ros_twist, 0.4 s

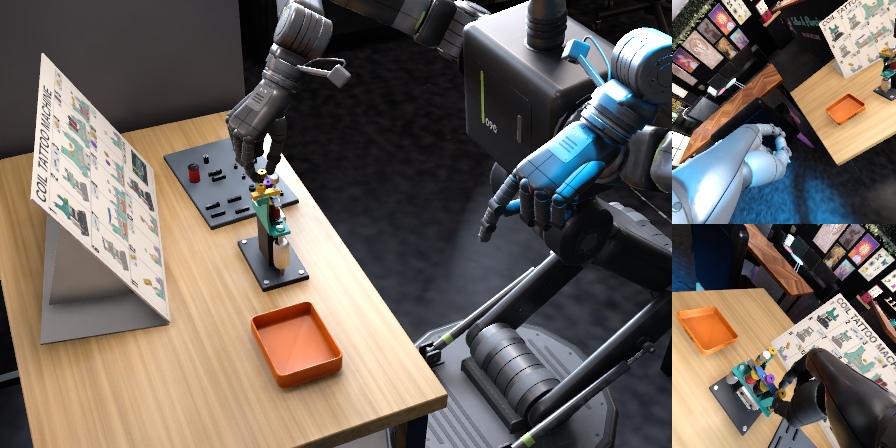R 540 -25 1017, -1 0 -100, 95 30 -1, 4, tips 15 34 124, 16 61 125, 7 44 68, -9 40 60, -21 39 54. L 361 416 1162, 0 0 -100, -100 0 0, 0, tips 33 -78 95, 28 -110 121, 6 -40 64, -10 -38 59, -22 -38 54. Base. Camera 916 1039 1798, -34 -71 -62, -90 43 0

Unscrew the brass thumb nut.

right_twist: {linear: {x: 0.001, y: 0.000, z: 0.001}, angular: {x: -0.01, y: -0.01, z: -1.95}}
right_gripper: {position: 0.003}
right_thumb: {thumb_x: 0.000, thumb_y: 0.000, thumb_z: 0.000}
right_index: {index_x: 0.000, index_y: 0.000, index_z: 0.000}
right_middle: {middle_x: 0.000, middle_y: 0.000, middle_z: 0.000}
right_ring: {ring_x: 0.000, ring_y: 0.000, ring_z: 0.000}
right_little: {little_x: 0.000, little_y: 0.000, little_z: 0.000}
left_twist: {linear: {x: 0.000, y: 0.001, z: 0.000}, angular: {x: 0.00, y: 0.00, z: 0.00}}
left_gripper: {position: 0.000}
left_thumb: {thumb_x: 0.000, thumb_y: 0.000, thumb_z: 0.000}
left_index: {index_x: 0.000, index_y: 0.000, index_z: 0.000}
left_middle: {middle_x: 0.000, middle_y: 0.000, middle_z: 0.000}
left_ring: {ring_x: 0.000, ring_y: 0.000, ring_z: 0.000}
left_little: {little_x: 0.000, little_y: 0.000, little_z: 0.000}
cmd_vel: {linear: {x: 0.000, y: 0.000}, angular: {z: 0.000}}
